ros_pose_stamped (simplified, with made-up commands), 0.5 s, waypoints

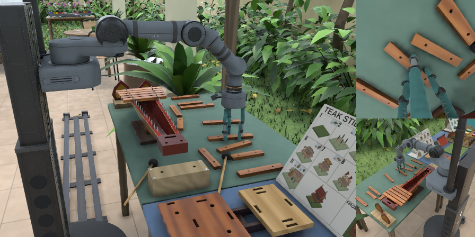R 682 -80 21, 0 -1 -100, -15 -99 1, 56. Base. Camera 82 -1215 614, 28 88 -38, 95 -30 0
pose: {position: {x: 0.6818, y: -0.0803, z: 0.0214}, orientation: {x: 0.997, y: -0.075, z: 0.000, w: 0.004}}
gripper: {position: 0.0560}
base: {forward: 0.0000, left: 0.0000, turn_left: 0.000}

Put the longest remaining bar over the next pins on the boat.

pose: {position: {x: 0.6826, y: -0.0805, z: 0.0210}, orientation: {x: 0.997, y: -0.075, z: 0.001, w: 0.004}}
gripper: {position: 0.0301}
base: {forward: 0.0000, left: 0.0002, turn_left: 0.000}
